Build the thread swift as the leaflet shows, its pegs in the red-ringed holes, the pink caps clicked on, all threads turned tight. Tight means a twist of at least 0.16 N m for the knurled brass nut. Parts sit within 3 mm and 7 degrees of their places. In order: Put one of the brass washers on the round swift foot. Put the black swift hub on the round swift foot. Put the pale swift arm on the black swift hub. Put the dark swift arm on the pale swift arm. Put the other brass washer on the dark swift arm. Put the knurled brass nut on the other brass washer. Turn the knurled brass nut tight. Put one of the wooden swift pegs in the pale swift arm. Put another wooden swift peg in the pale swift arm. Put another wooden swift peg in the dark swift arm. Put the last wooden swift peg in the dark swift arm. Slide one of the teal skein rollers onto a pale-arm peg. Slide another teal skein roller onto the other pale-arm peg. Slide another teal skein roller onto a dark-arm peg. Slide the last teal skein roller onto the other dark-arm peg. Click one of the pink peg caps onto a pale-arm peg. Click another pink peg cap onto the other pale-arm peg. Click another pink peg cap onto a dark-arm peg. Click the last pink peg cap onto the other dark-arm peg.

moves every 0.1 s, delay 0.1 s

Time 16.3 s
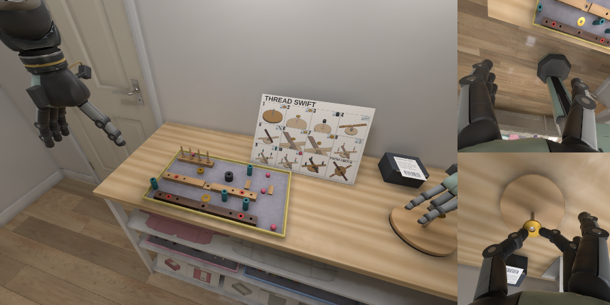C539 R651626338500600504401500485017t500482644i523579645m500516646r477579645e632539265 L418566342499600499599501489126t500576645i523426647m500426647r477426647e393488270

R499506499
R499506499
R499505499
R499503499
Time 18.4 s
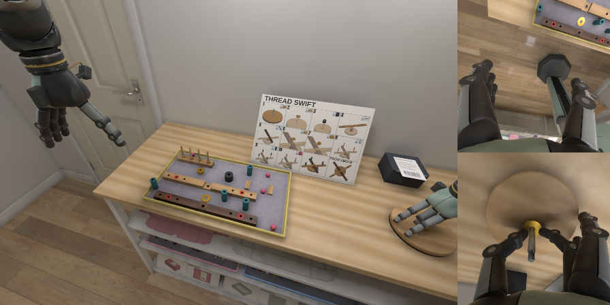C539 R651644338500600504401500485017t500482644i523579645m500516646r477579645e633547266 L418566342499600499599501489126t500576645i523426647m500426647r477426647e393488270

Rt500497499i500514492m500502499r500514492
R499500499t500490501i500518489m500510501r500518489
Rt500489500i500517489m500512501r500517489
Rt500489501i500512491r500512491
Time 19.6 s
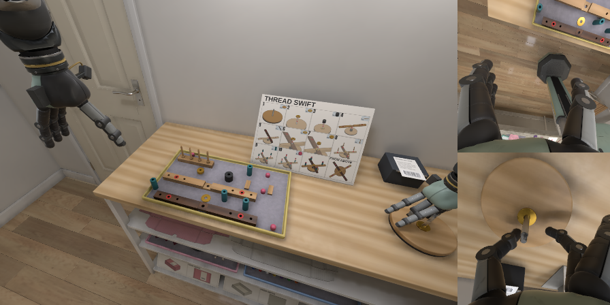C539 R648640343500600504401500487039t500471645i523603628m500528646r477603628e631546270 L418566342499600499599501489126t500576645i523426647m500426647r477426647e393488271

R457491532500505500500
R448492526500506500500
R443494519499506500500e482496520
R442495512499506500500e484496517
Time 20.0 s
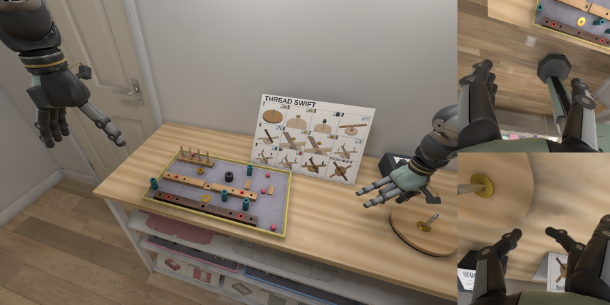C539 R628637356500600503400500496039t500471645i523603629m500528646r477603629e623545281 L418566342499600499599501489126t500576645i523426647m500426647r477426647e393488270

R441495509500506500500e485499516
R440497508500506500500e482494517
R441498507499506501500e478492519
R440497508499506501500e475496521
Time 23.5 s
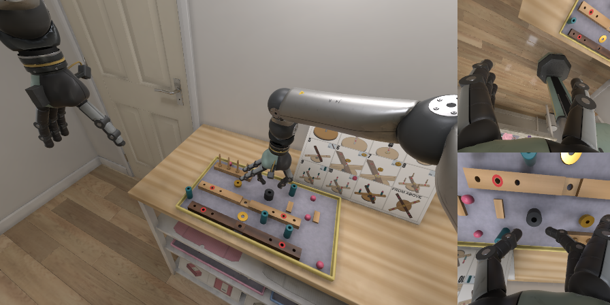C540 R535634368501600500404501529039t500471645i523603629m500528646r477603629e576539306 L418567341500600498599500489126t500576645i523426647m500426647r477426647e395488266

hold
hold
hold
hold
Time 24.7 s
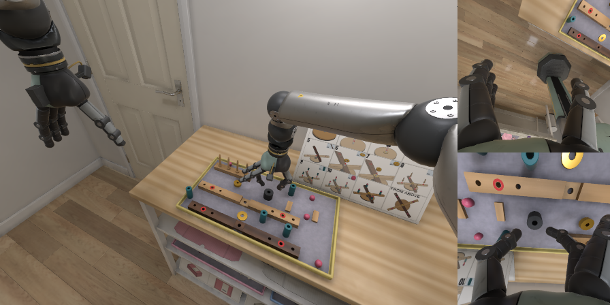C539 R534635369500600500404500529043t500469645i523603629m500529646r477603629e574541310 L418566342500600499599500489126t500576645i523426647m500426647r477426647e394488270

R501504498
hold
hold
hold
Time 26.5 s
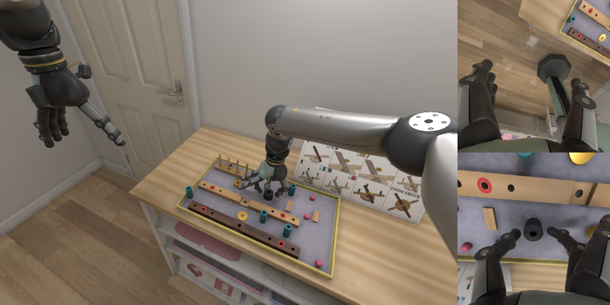C539 R533645369500600500404500529043t500469645i523603629m500529646r477603629e573547311 L418566342500600499599500489126t500576645i523426647m500426647r477426647e394488270

Rt500505499i500499501m500493499r500499501
Rt500501500i500500499m500500501r500500499
Rt500504499i500499500m500493498r500499500
Rt500512497i500497502m500482494r500497502
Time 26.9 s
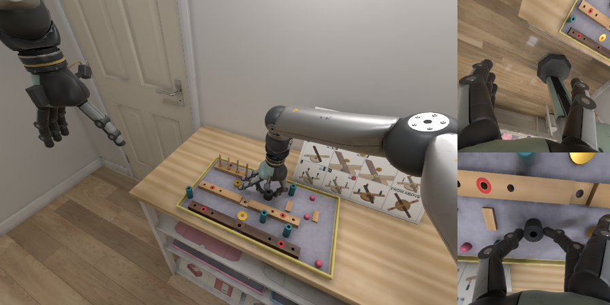C539 R533645369500600500404500529032t500474645i523601630m500524647r477601630e573547311 L418566342500600499599500489126t500576645i523426647m500426647r477426647e394488270

Rt500519493i500496504m500472488r500496504
Rt500519493i500495504m500473488r500495504
R501498498t500519493i500495504m500473489r500495504
R501491498i500495504m500474489r500495504
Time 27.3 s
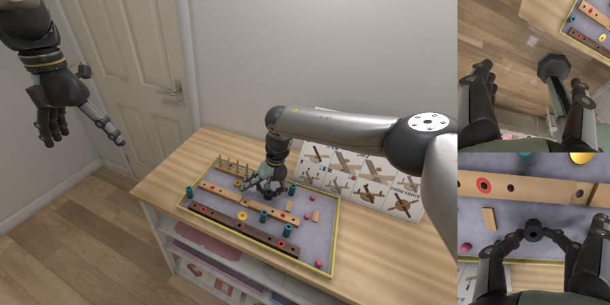C539 R533645369500600500404500529027t500476644i523595636m500521646r477595636e573547311 L418566342500600499599500489126t500576645i523426647m500426647r477426647e394488270

R503484498500499500500t500518494i500495503r500495503
R510484495500498500500
R520487492500497501500
R533488488500495501500t500517494i500495503r500495503
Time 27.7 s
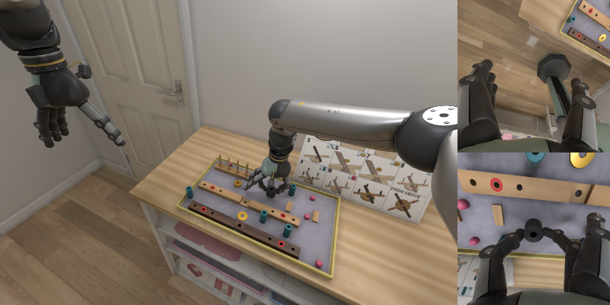C539 R536640368500600500404500527027t500477644i523589640m500521646r477589640e576544310 L418566342500600499599500489126t500576645i523426647m500426647r477426647e394488270

R544487485500494500500i500494504m500475490r500494504e536486486
R550486482499493500500e539485482
R554484481499492500500e540486479
R555484481500491500500i500499500r500499500e540489476
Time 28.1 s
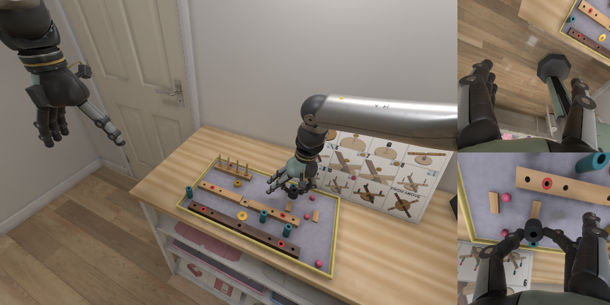C539 R556634362500600500402500518027t500477644i523584643m500521646r477584643e592538303 L418566342500600499599500489126t500576645i523426647m500426647r477426647e394488270

R555484480500491500500i500501499r500501499e537489474
R555484480500492500500i500501499r500501499e533491474
R554484481500492500500i500498501r500498501e530491473
R554485481499491500500e526491473
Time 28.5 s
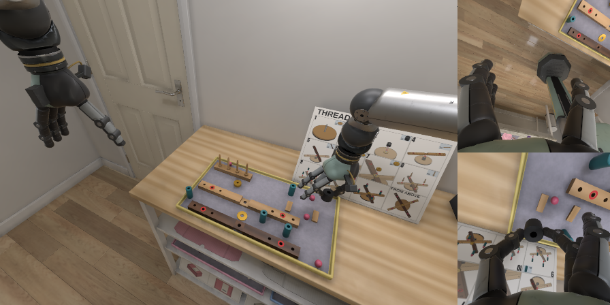C539 R580627354499600501400499504027t500477644i523584643m500521646r477584643e610533291 L418566342500600499599500489126t500576645i523426647m500426647r477426647e393488270

R554485480499491500500
R554485480500492500500
R553484481500492499500
R553484481500492499500
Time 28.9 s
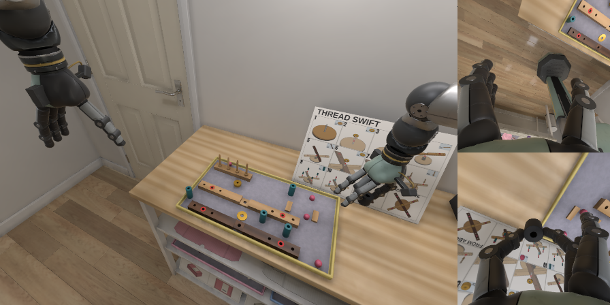C539 R604620346499600500400499491027t500477644i523581644m500521646r477581644e622530278 L418566342500600499599500489126t500576645i523426647m500426647r477426647e393488270

R549485483500492500500
R542488485500493500500e508496485
R533490488500495499500e504495490
R522492492500497499500
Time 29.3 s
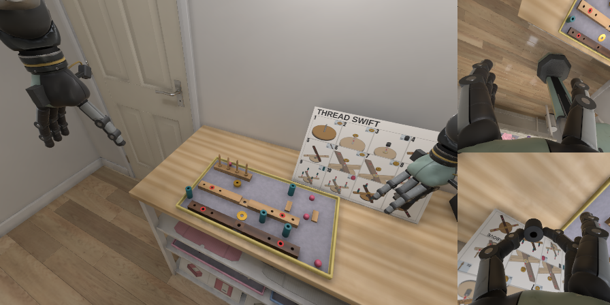C539 R624615339499600500402499480027t500477644i523581644m500521646r477581644e628529267 L418566342499600499599501489126t500576645i523426647m500426647r477426647e393488270

R513495494500498499500
R506497497
hold
R499499499
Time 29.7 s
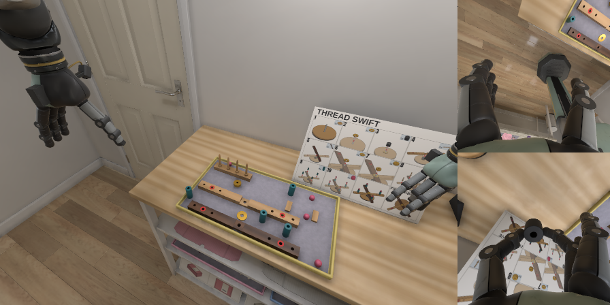C539 R630613337500600500403500477027t500477644i523581644m500521646r477581644e630528264 L418566342499600499599501489126t500576645i523426647m500426647r477426647e393488270

hold
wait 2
R498499499
R497499500
hold
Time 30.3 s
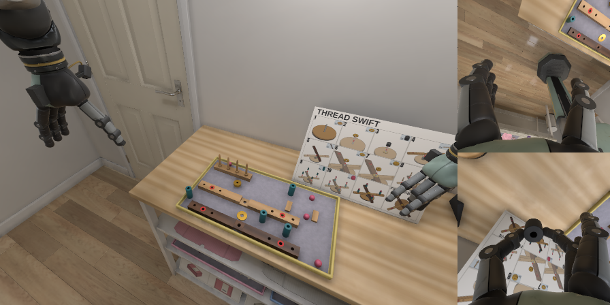C539 R630613337500600500403500477027t500477644i523581644m500521646r477581644e630528264 L418566342499600499599501489126t500576645i523426647m500426647r477426647e393488270

hold
hold
B500498497
B498491485
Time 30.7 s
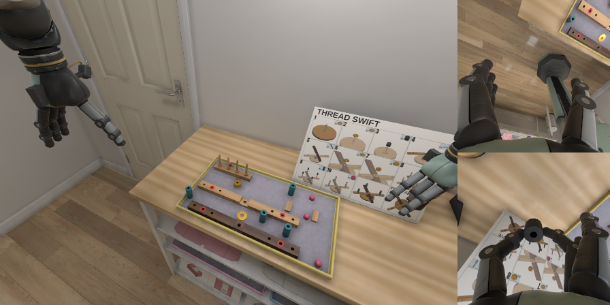C539 R629613338500600500403500477027t500477644i523581644m500521646r477581644e630528265 L418566342499600499599501489126t500576645i523426647m500426647r477426647e393488270

B496479468
R504500497500500501500 B493469453
B491463444
B491463443
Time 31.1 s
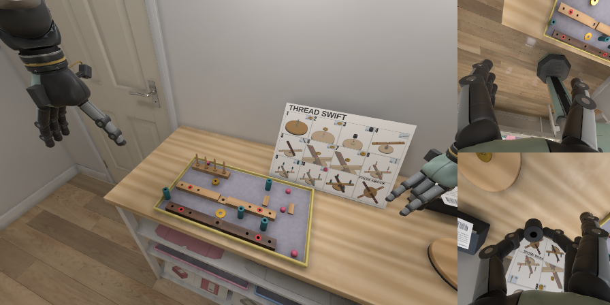C539 R630613337500600500403500477027t500477644i523581644m500521646r477581644e628528267 L419566342500600499599500489126t500576645i523426647m500426647r477426647e392488268

B493467449
B495477463
B497489481
hold
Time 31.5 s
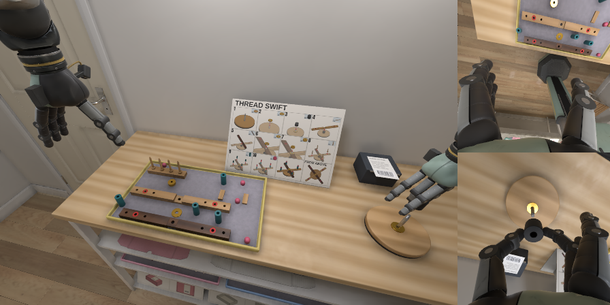C539 R628614338499600500403499477027t500477644i523581644m500521646r477581644e626528266 L417565342498600499599501489126t500576645i523426647m500426647r477426647e389488270

hold
hold
hold
hold
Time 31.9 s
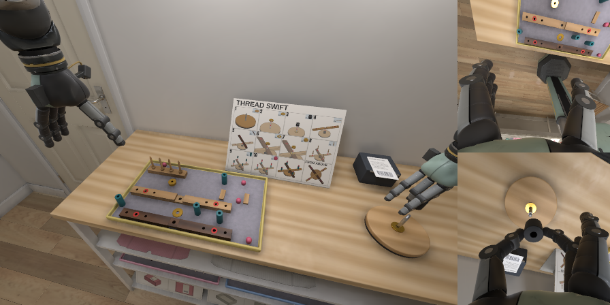C539 R630613338500600500403500477027t500477644i523581644m500521646r477581644e631528265 L418566342500600499599500489126t500576645i523426647m500426647r477426647e395488270

hold
hold
hold
hold
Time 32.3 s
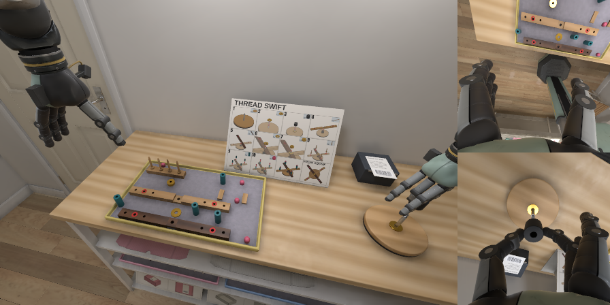C539 R629613338499600500403499477027t500477644i523581644m500521646r477581644e629528265 L418566342499600499599501489126t500576645i523426647m500426647r477426647e393488270

R500507499
R502516498
R502518497501500501500
R501515498
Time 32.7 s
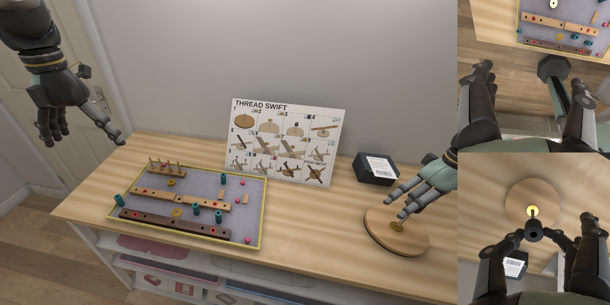C539 R630618337499600500403499477027t500477644i523581644m500521646r477581644e630530265 L418566342499600499599501489126t500576645i523426647m500426647r477426647e393488270

R500511498
R499508498
hold
hold
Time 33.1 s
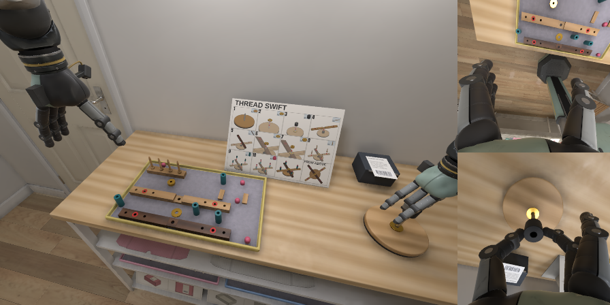C539 R630623337499600501403499477027t500477644i523581644m500521646r477581644e631533264 L418566342499600499599501489126t500576645i523426647m500426647r477426647e393488270

hold
hold
hold
R500499499
R500499498
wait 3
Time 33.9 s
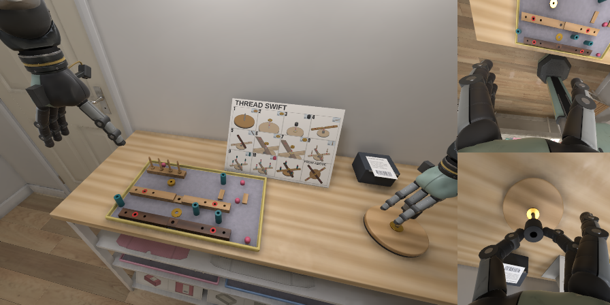C539 R630623337499600501403499477027t500477644i523581644m500521646r477581644e631533264 L418566342499600499599501489126t500576645i523426647m500426647r477426647e393488270

R499500500
R499501500
R499504499
R500506499
R500506499
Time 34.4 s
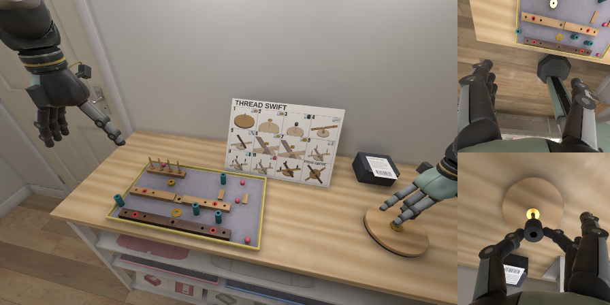C539 R630624337499600501403499477027t500477644i523581644m500521646r477581644e631533265 L418566342499600499599501489126t500576645i523426647m500426647r477426647e393488270

R499506499
R499505499
R499504498
hold
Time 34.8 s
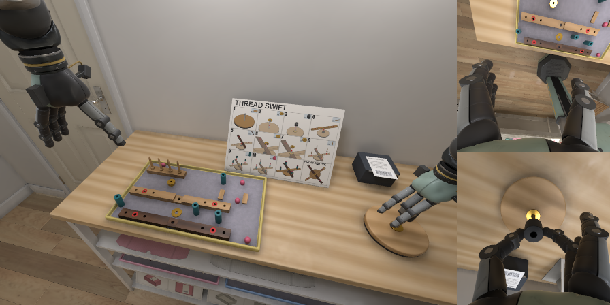C539 R630627337499600501403499477027t500477644i523581644m500521646r477581644e632534265 L418566342499600499599501489126t500576645i523426647m500426647r477426647e393488270

hold
hold
R500509499
R500520499
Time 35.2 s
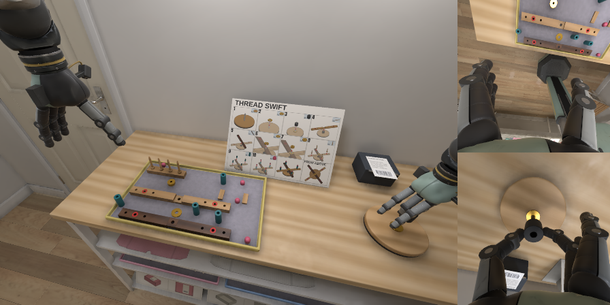C539 R630628337499600501403499477027t500477644i523581644m500521646r477581644e632535265 L418566342499600499599501489126t500576645i523426647m500426647r477426647e393488270

R500523499
R500520499
R500514499e500510504
R500507499e500508503
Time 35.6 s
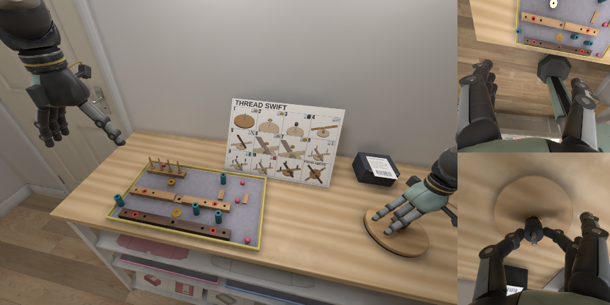C539 R630638337499600501403499477027t500477644i523581644m500521646r477581644e632539266 L418566342499600499599501489126t500576645i523426647m500426647r477426647e393488270

R500502499
hold
Rt500516495i500499500m500475490
hold
R499500499t500512496m500481493
Rt500504499i500501500m500493498
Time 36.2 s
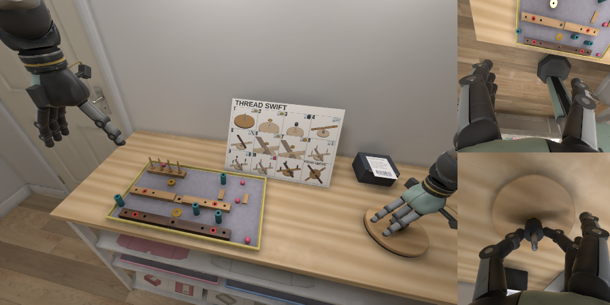C539 R630639337499600501403499477027t500477644i523580644m500522646r477581644e632541267 L418566342499600499599501489126t500576645i523426647m500426647r477426647e393488270

R500501499t500499500m500501500
hold
Rt500499500
Rt500499500m500500499
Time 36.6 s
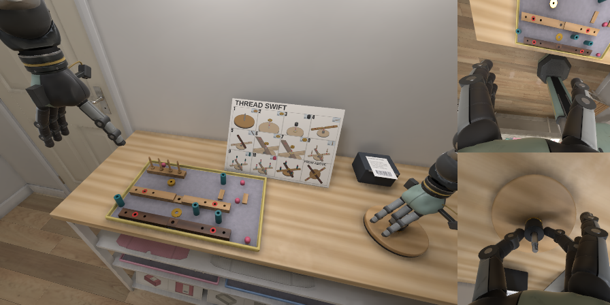C539 R630640337499600501403499477031t500475645i523581644m500524646r477581644e632541267 L418566342499600499599501489126t500576645i523426647m500426647r477426647e393488270

R499498499t500497500m500502500
R498491501500499500500t500492500i500507496m500507500r500507496
R495483505500498500500t500491500i500514491m500508500r500512492
R488478512500496500500t500494500i500515490m500506500r500516489
R481477519500492500500i500514490r500513491
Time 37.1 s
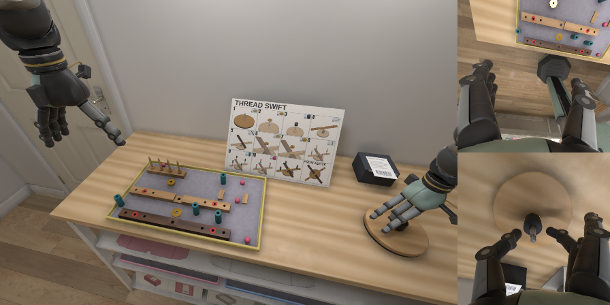C539 R629635339498600501403499475044t500469645i523589640m500530646r477588640e631540267 L418566342499600499599501489126t500576645i523426647m500426647r477426647e393488270

R471481522500488499500i500510492r500510493
R462486520500485499500r500507495
R453492516500482500500i500503497
R450498512500481500500i500504497r500502498e480493522
